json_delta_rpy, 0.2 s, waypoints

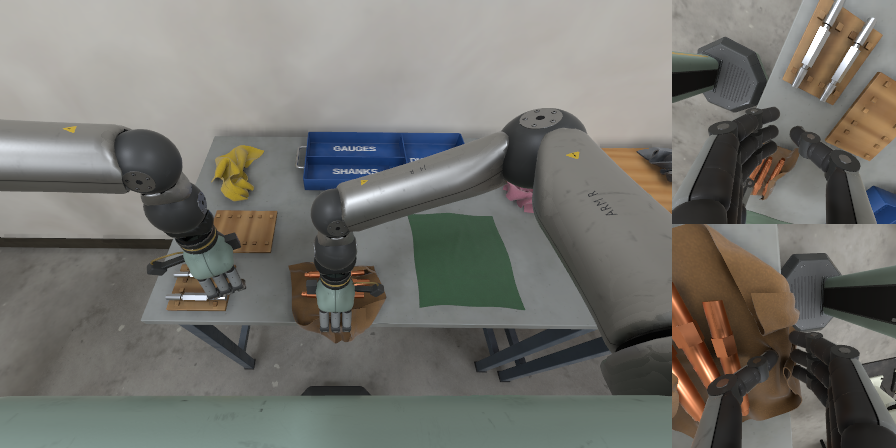R 334 1 22, -20 0 -98, -98 0 20, 14, tips 0 -16 145, 23 15 147, 0 15 146, -23 15 146. L 379 223 130, -1 -1 -100, 93 36 -1, 12, tips 0 16 145, 23 -14 146, 0 -14 147, -23 -14 147. Base. Head 0 54. Camera 128 2 676, 58 0 -81, 0 -100 0

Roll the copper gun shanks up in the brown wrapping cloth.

{"right": {"position": {"x": -6.5, "y": -1.1, "z": -3.6}, "rotation": {"roll": -0.1, "pitch": 0.5, "yaw": 0.1}, "thumb": {"thumb_x": 0.0, "thumb_y": 0.6, "thumb_z": 0.3}, "index": {"index_x": 0.0, "index_y": -0.1, "index_z": 0.0}, "middle": {"middle_x": 0.0, "middle_y": 0.2, "middle_z": 0.0}, "ring": {"ring_x": 0.0, "ring_y": 0.1, "ring_z": -0.1}}, "left": {"grip": 0.09, "thumb": {"thumb_x": 0.0, "thumb_y": 0.0, "thumb_z": -0.1}, "index": {"index_x": 0.0, "index_y": -0.2, "index_z": 0.1}, "middle": {"middle_x": 0.0, "middle_y": -0.1, "middle_z": 0.1}, "ring": {"ring_x": 0.0, "ring_y": 0.0, "ring_z": 0.1}}, "head": {"pan": -0.1, "tilt": 0.0}}
